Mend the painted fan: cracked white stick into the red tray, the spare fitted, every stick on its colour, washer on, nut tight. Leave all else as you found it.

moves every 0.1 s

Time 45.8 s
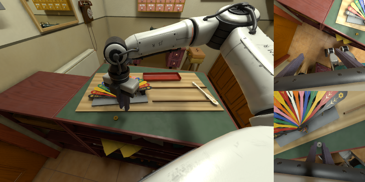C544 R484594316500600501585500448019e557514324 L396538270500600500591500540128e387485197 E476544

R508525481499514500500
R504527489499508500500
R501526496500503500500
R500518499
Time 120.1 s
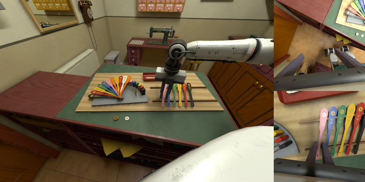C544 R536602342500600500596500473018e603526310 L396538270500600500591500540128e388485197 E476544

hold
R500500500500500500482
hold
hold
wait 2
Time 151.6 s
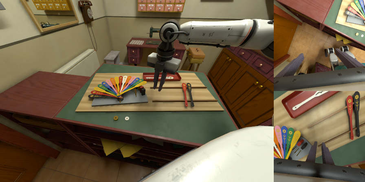C544 R529587344500600501583501444018e595518314 L396538270500600500591500540128e387485197 E476544

R553510497499488500500
R553513497499488499500
R553515498500488499500
R552515497500488499500
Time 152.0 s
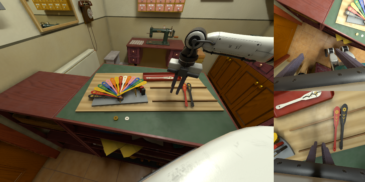C544 R549592343499600500591501458018e612527302 L396538270500600500591500540128e387485197 E476544

R550514497500488499500
R540511498500490499500
R528508499500493499500
R515504499
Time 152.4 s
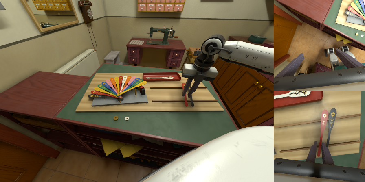C544 R568598342500600500596500473018e622535290 L396538270500600500591500540128e387485197 E476544

hold
hold
R500500501500500500500
R500500501
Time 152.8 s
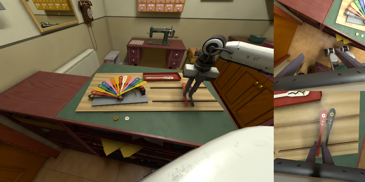C544 R568598342500600500596500473018e622535290 L396538270500600500591500540128e388485197 E476544

hold
R499501500
R500505500
R501510500
R501510500
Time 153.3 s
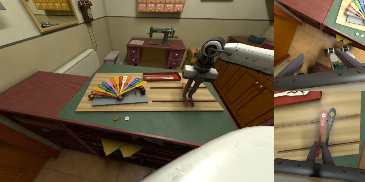C544 R569600342500600500596500473018e622535290 L396538270500600500591500540128e387485197 E476544

R500506500
R499503500
hold
hold
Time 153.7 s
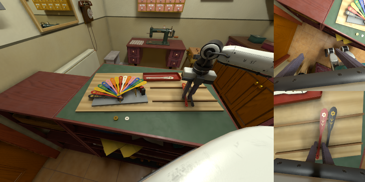C544 R568602342500600500596500473018e622536290 L396538270500600500591500540128e387485197 E476544

R500499500500500500482
hold
hold
hold
R501502500
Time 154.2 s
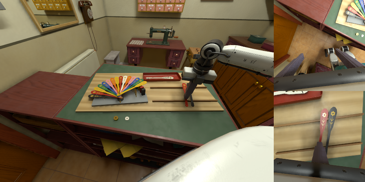C544 R568601342500600500596500473000e622536290 L396538270500600500591500540128e388485197 E476544

hold
hold
R500500500500500500519
R500498500
hold
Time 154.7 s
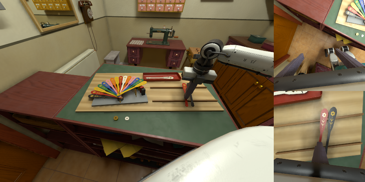C544 R568601342500600500596500473000e622536290 L396538270500600500591500540128e387485197 E476544

hold
hold
hold
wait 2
R501502500
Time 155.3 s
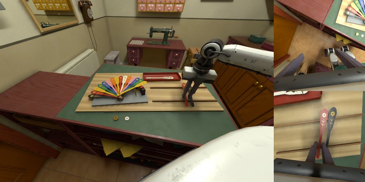C544 R568601342500600500596500473019e622536290 L396538270500600500591500540128e387485197 E476544

R501503500500500500481
hold
R500501500
hold
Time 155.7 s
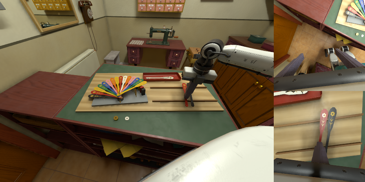C544 R569601343500600500596500473000e622536290 L396538270500600500591500540128e388485197 E476544

hold
hold
R500500500500500500519
R500499500
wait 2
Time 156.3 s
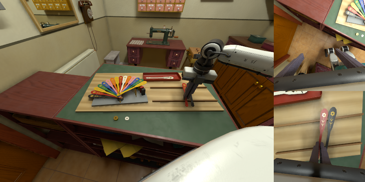C544 R569601342500600500596500473016e622536290 L396538270500600500591500540128e387485197 E476544

R500501500
R500502500
hold
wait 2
R500501500500500500481
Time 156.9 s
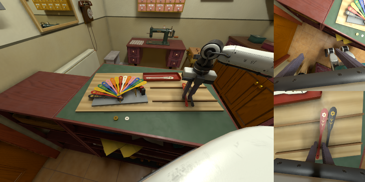C544 R569602342500600500596500473019e622536290 L396538270500600500591500540128e387485197 E476544

hold
hold
hold
hold
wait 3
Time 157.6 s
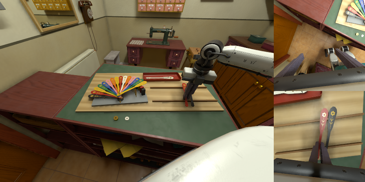C544 R569602342500600500596500473008e622536290 L396538270500600500591500540128e387485197 E476544

R500496500
R499491500
R492483500500503500500
R482478501500506500500
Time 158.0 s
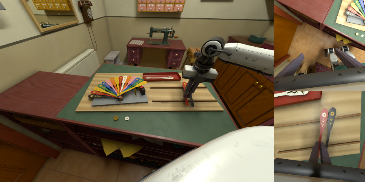C544 R567598342500600500596500471008e622535290 L396538270500600500591500540128e387485197 E476544

R467480501500510500500e484481521
R454485501499514500500
R449487502500516500500
R448489502500516500500
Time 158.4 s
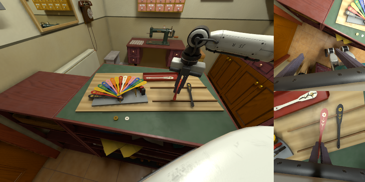C544 R549590343501600500588499453008e612526302 L396538270500600500591500540128e388485197 E476544

R447490502500516501500
R447491502500516501500
R447493502500516501500e459481523
R447494502500517501500
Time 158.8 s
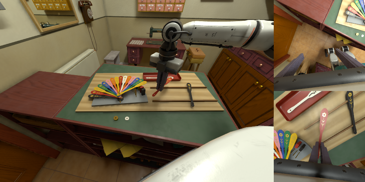C544 R526586344501600499574499433008e594517314 L396538270500600500591500540128e388485197 E476544

R447495502501517501500
R447496501501516501500
R448497501500516501500
R450497502500516501500e454491508
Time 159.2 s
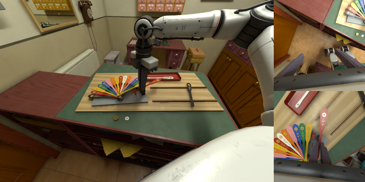C544 R502584344500600499555499416008e573512322 L396538270500600500591500540128e388485197 E476544

R460500502501513500500
R473503501501508500500
R487503500500504501500
hold
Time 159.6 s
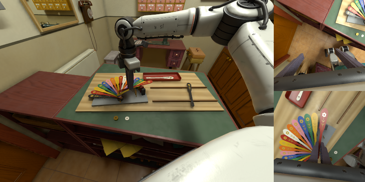C544 R489585345501600500543499409008e561511323 L396538270500600500591500540128e388485197 E476544

hold
hold
R494502501
R489505501
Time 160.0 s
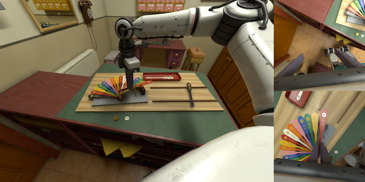C544 R488585345500600500542500409008e560511323 L396538270500600500591500540128e387485197 E476544

R492505500
R497503500501500500500
R500502500
R500503500
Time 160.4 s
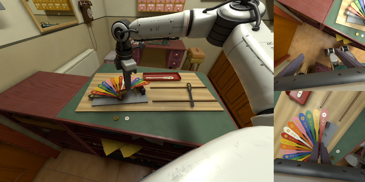C544 R486587345500600500542500409008e558512324 L396538270500600500591500540128e387485197 E476544

hold
hold
hold
R501504500
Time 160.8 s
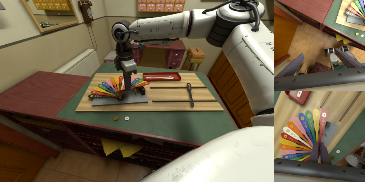C544 R486588345500600500542500409008e558512324 L396538270500600500591500540128e388485197 E476544

R501507500
R500507500
R500505500
hold
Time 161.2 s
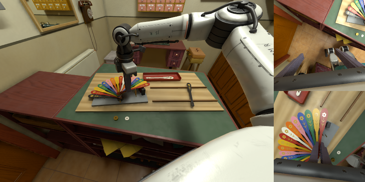C544 R486590345500600500542500409008e558513324 L396538270500600500591500540128e388485197 E476544

R500502499
hold
hold
R500501500
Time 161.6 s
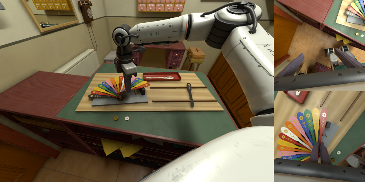C544 R486590345500600500542500409008e558513324 L396538270500600500591500540128e388485197 E476544

R500503500500500500510
hold
hold
hold
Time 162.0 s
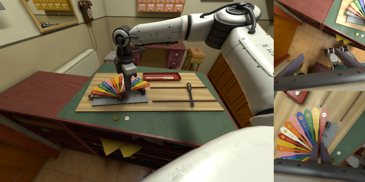C544 R486591345500600500542500409018e558513324 L396538270500600500591500540128e388485197 E476544

hold
hold
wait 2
R500496501
R502492500
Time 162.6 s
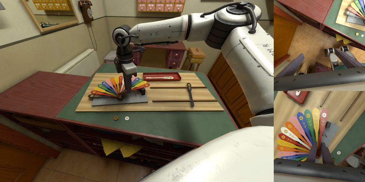C544 R486590345500600500542500409018e558513324 L396538270500600500591500540128e388485197 E476544

R511489500500497500500
R524490499500493500500
R538493499500489500500
R548498499499487500500
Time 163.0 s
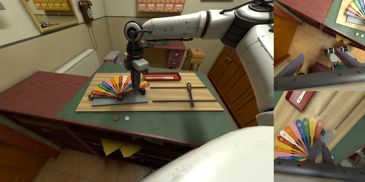C544 R499586345500600501554501416018e568512323 L396538270500600500591500540128e388485197 E476544

R552500499499486500500e548504489
R552500498500486500500e547504485
R551500498500486499500
R552502499500486499500
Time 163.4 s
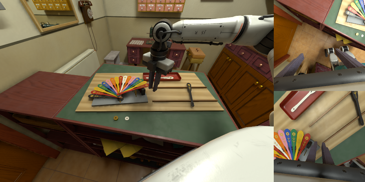C544 R522587344499600501571501429018e590515317 L396538270500600500591500540128e387485197 E476544

R551504499499486499500
R551507499499486499500
R550509499500486499500
R550511498500486499500
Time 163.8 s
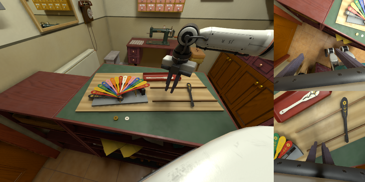C544 R545590343499600500584501446018e607524306 L396538270500600500591500540128e387485197 E476544

R550512498500486499500
R550512499500487499500
R550512499500487499500
R548511499500487499500
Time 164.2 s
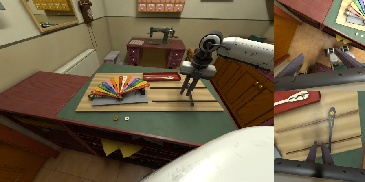C544 R567595343500600500593500464018e620533293 L396538270500600500591500540128e387485197 E476544

R538509499500489499500
R526506499500492500500
R514503500
R504501500500499499500
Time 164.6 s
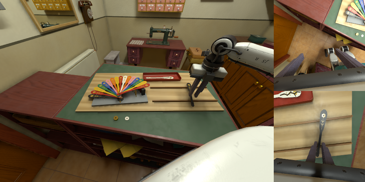C544 R577598342499600500596501473018e625538285 L396538270500600500591500540128e387485197 E476544

hold
hold
R500506500
R499511500
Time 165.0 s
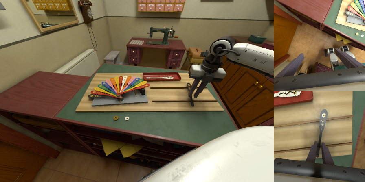C544 R576600342500600500596500474018e625538285 L396538270500600500591500540128e388485197 E476544

R499510500
R500506500
hold
hold
R499500500500500500482
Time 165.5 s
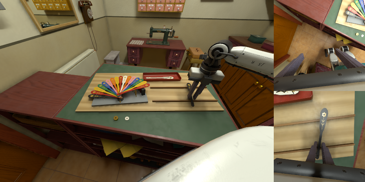C544 R576602342500600500596500474018e625538285 L396538270500600500591500540128e387485197 E476544

hold
R500500500
hold
hold
hold
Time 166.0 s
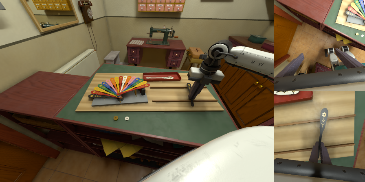C544 R576602342500600500596500474008e625538285 L396538270500600500591500540128e388485197 E476544

R500496500
R499491500
R492485500500503500500
R482480501500506500500
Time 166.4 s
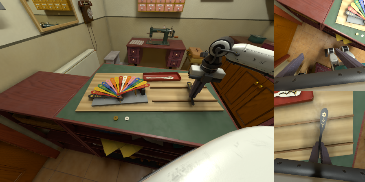C544 R575598342500600500596500472008e624537286 L396538270500600500591500540128e387485197 E476544

R468482500499511500500
R456487500500515500500e481479527
R450490501500517500500
R450489501500517501500
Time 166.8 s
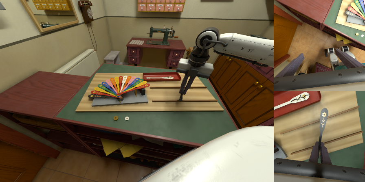C544 R557591343501600500588499453008e616529297 L396538270500600500591500540128e388485197 E476544

R450490500500517501500
R451490500500517501500
R450491500500518501500e467479524
R450493500500518501500e462479523
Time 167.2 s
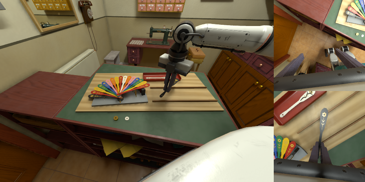C544 R535587343501600500572499431008e602520310 L396538270500600500591500540128e387485197 E476544

R450495501501517501500
R450496501501517501500
R450496500500518501500
R450496500500518501500
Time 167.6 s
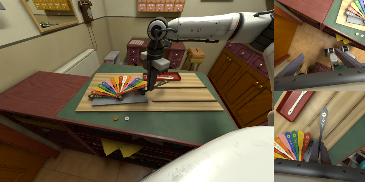C544 R513585343500600500551500414008e584513319 L396538270500600500591500540128e388485197 E476544

R450497500500517500500e454489511
R452498500500516500500e455491508
R463500500501513501500e466495505
R476503501501509501500
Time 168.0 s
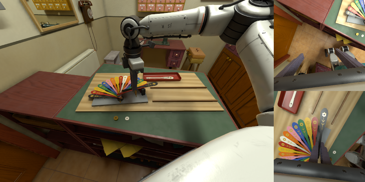C544 R493584343501600500530499404008e565510322 L396538270500600500591500540128e388485197 E476544

R489503501
R496501500
hold
hold
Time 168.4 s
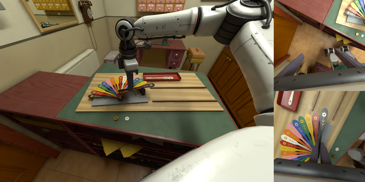C544 R490585343500600500526500403008e562510323 L396538270500600500591500540128e387485197 E476544

R495502500
R489504500
R491504500
R497503500
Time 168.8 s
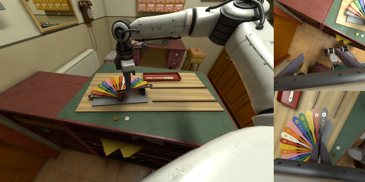C544 R487586343500600500526500404008e559511323 L396538270500600500591500540128e388485197 E476544

R501503500
R501503500
hold
R500501500
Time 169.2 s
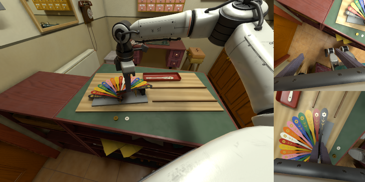C544 R487588343500600500526500404008e559511323 L396538270500600500591500540128e387486197 E476544

hold
hold
R500504500
R500507500
R500507501
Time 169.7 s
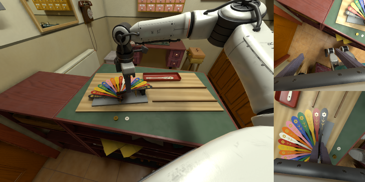C544 R487589343500600500526500404008e559512324 L396538270500600500591500540128e387485197 E476544

R500505501
hold
hold
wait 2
R500501499500500500510
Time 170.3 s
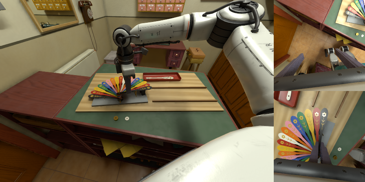C544 R487591343500600500526500404008e559513324 L396538270500600500591500540128e387486197 E476544

hold
R500501500
hold
hold
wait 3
